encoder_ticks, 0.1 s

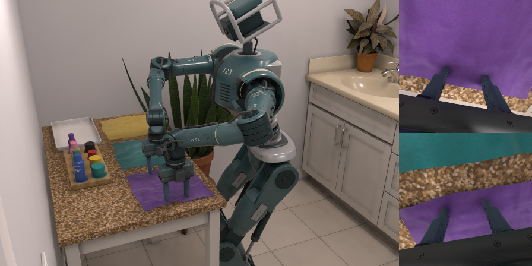R joints 94 -11 -111 76 -80 70 -17, 398 127 21, 0 0 -100, -98 -20 0, 60. L joints 104 73 -124 121 82 -70 -29, 358 321 19, 0 0 -100, -98 -21 0, 58. Torso joints 362. Base. Camera 496 1527 785, -16 -90 -40, -98 18 -1
3117,1923,781,2910,1135,2843,1853,60,3228,2873,637,3429,2984,1250,1717,58,362,0,0,2048

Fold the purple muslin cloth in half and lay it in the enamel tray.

3115,1923,780,2910,1134,2842,1854,60,3206,2876,659,3429,2979,1245,1717,58,362,0,0,2048
